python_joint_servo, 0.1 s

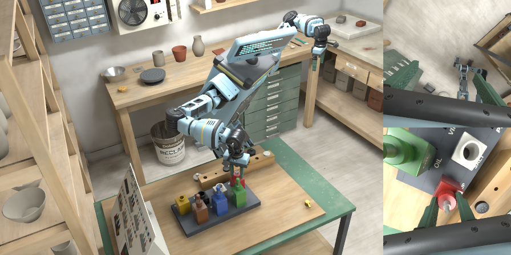R joints 78 103 -52 112 98 -86 90, 344 -549 120, -1 0 -100, -98 -20 1, 35. L joints 20 117 30 120 123 -92 40, 368 364 278, 0 0 -100, 0 -100 0, 110. Torso joints 389. Base. Camera 966 -1540 1238, -54 62 -58, 80 60 -10
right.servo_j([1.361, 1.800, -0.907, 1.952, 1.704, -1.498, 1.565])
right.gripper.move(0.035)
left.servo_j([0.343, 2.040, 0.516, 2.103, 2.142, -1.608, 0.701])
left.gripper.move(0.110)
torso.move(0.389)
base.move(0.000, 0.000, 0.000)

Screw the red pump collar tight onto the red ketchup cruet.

right.servo_j([1.358, 1.800, -0.906, 1.952, 1.702, -1.500, 2.052])
right.gripper.move(0.030)
left.servo_j([0.346, 2.043, 0.519, 2.101, 2.146, -1.610, 0.701])
torso.move(0.388)
